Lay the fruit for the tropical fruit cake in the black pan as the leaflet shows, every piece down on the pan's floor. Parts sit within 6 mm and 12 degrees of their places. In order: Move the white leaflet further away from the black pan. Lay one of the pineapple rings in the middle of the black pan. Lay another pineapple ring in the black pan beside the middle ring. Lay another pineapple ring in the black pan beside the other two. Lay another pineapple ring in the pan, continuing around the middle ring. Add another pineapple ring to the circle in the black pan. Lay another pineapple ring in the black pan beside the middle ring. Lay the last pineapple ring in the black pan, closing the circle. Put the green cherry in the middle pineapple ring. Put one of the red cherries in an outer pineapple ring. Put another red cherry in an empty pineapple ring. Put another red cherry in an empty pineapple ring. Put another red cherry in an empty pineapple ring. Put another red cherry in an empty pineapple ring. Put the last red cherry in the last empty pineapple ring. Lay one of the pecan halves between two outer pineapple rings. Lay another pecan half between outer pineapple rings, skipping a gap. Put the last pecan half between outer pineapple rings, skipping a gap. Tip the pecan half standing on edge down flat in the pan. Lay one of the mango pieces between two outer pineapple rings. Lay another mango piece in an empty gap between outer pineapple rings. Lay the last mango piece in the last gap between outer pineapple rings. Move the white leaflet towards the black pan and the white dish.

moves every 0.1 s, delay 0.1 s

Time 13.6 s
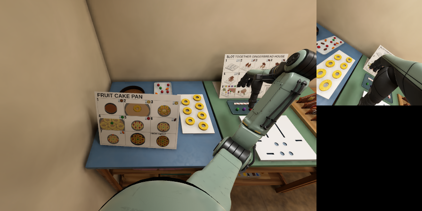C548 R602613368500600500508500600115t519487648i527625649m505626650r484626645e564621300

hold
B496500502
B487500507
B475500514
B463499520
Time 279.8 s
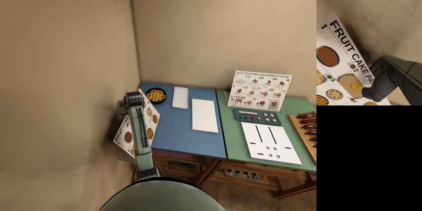C548 R459670386527587542405518525035t520529649i527583650m505583650r484584646e490656287

Rt500501500i500499500m500498500r500498500
Rt500504500i500496500m500495500r500495500
Ri500496500r500495500
Rt500505500i500496500m500495500r500495500
Rt500504500i500496500m500495500r500495500
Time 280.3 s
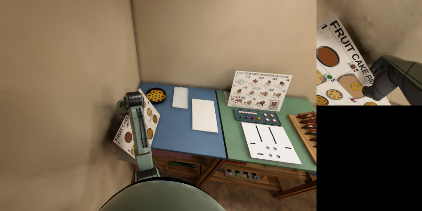C548 R459670386527587542405517525028t520532649i527580650m505580650r484580646e490656287

Rt500504500i500496500m500495500r500495500
Rt500504500i500496500m500495500r500495500
Rt500504500i500496500m500495500r500499500
Rt500504500i500496500m500495500
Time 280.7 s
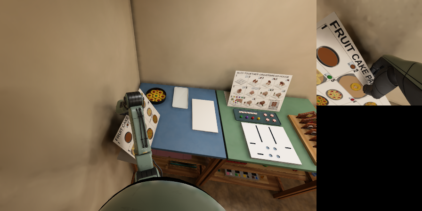C548 R459670386527587542405517525018t520538649i527575650m505574650r484575646e490656287

Rt499504500i500495500m500495500
Rt499504500i500495500m500495500
Rt500504500i500495500m500500499
Rt500505500i500495500m500501499
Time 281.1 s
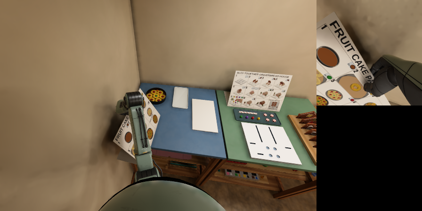C548 R459670386527587542405518525006t519543649i527569650m505568650r484574646e490656287

Rt500505500i500495500
Rt500501500i500497500r500499500
Rt501508497i500495498m500496499r500498499
Rt502518493i499491496m500493498r500496499
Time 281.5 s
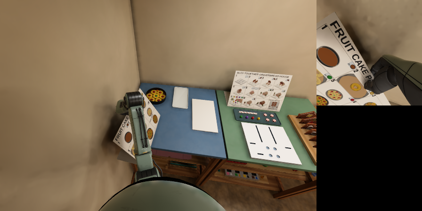C548 R459670386527587542405518525002t519546649i527565651m505570650r484574646e490656287

Rt503525490i499487494m501492497
R501499499r500496499
R505496498500500502500t503524490i500487494m501492496
R510493497501500503500
R516491496501500504500r500496499
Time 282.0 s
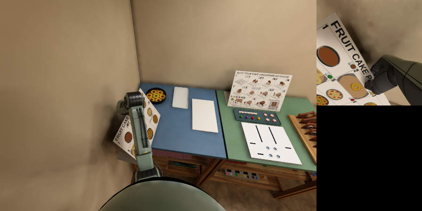C548 R460669386526587542405517525000t519548648i527564650m506568650r484573645e491657287

R521490495501500505500
R526489493501501506500
R530488492502501507500
R532485492502500507500
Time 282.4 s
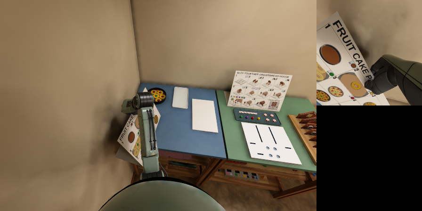C548 R469665383520588543404509525000t520549648i528564650m506567649r484571645e496658285

R532481494501501506500
R531475503501504504500i498485494m500493497
R530472511500508501500
R530480514499513499500r500498499
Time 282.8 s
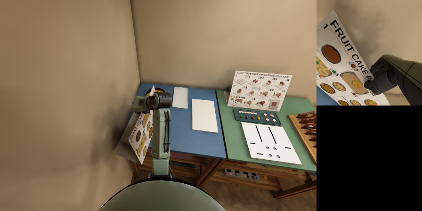C548 R482657382512588546404499527000t520549648i528565650m506567649r484570645e503658285

R529492514500517499500
R524498509500518500500
R518499505500519500500
R513499503501519499500
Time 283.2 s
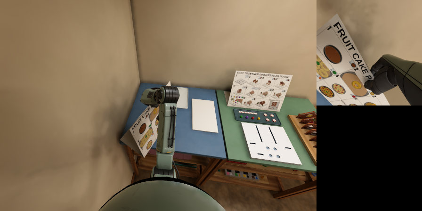C548 R495652387522589540413500549000t520549648i527565650m505566649r484568644e505656289

R509499503501519499500
R507499503500519500500
R505499503500518500500
R503499503501518499500
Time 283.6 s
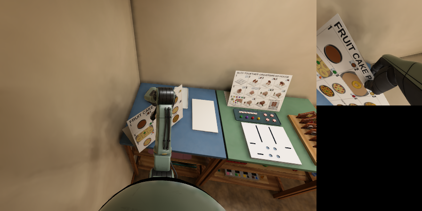C548 R501652388533589532431500572000t520549648i527565650m505566649r484568644e503657288

R502499503501519499500
R500499503500519499500
R499499504500518499500
R498500505501518500500
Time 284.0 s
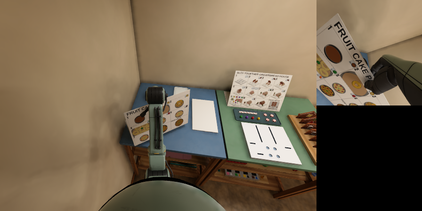C548 R503652389541589521454500589000t520549648i527565650m505566649r484568644e499656289

R498500506501518500500m500495498
R497499507500518499500
R496500507500518499500
R496501508500518500500
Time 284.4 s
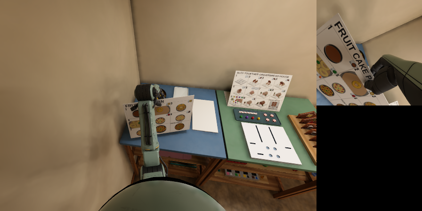C548 R502652391546588509481500598000t520549648i527565650m505566649r484568644e494654292

R495501509500518500500
R495502510501518499500
R496506511501518499500
R496517511500516500500
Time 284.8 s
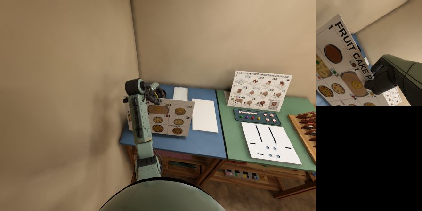C548 R500654395547588495510500600000t520549648i527565650m505566649r484568644e489650298

R498525513500514500500
R503523522497508501500
R508515532494502502500
R511512534493500502500t501522491
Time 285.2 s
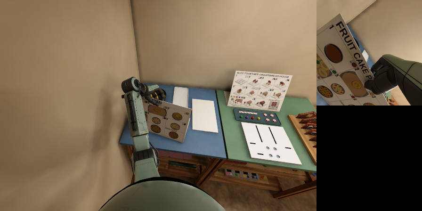C548 R500663401544588484530503595000t520549648i527565650m505566649r484569644e487645305

R510511531494500502500
R507511525495499502500
R505510519496499502500
R504508514498499502500
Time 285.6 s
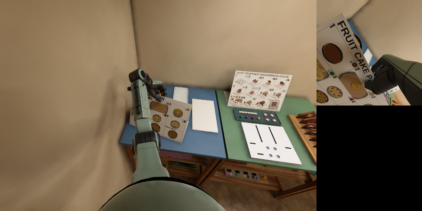C548 R504668414542587473530514594000t519549648i527565650m505567650r484571645e488633318

R503506510499499501500
R501503505
R500501502
hold
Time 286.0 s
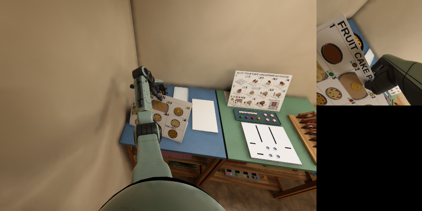C548 R506670419540587471530518594000t519549648i527564650m505567650r483571645e489627323

hold
Rt502517494i500489496m501495498r501497499
Rt501506498i500496498m500498499r500499500
Rt500499500i500501500m500501500r500501500
hold
